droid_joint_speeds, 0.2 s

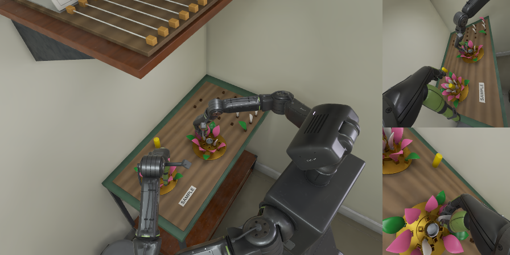R joints 68 31 -78 78 58 -66 35, 576 -143 90, -23 -5 -97, 95 23 -23, 1, tips 16 38 125, 24 55 125, 8 53 125, -10 43 56, -22 42 51. L joints 67 57 -46 113 84 -80 5, 461 202 310, 0 0 -100, -70 72 0, 96, tips 15 12 123, 21 -106 124, 4 -106 125, -13 -107 122, -28 -104 102. Torso joints 476. Base. Camera 15 488 1192, 45 -44 -78, -73 -68 -4

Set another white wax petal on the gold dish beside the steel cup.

[-0.04, -0.02, -0.01, -0.05, -0.02, 0.05, -0.02, 1.00, 0.000, 0.000, 0.000, 0.000, 0.000, 0.000, 0.000, 0.000, 0.000, 0.000, 0.000, 0.000, 0.000, 0.000, 0.000, 0.00, 0.00, 0.00, 0.00, 0.00, 0.00, 0.00, 0.00, 0.000, 0.000, 0.000, 0.000, 0.000, 0.000, 0.000, 0.000, 0.000, 0.000, 0.000, 0.000, 0.000, 0.000, 0.000, 0.000, 0.000, 0.000, 0.00]
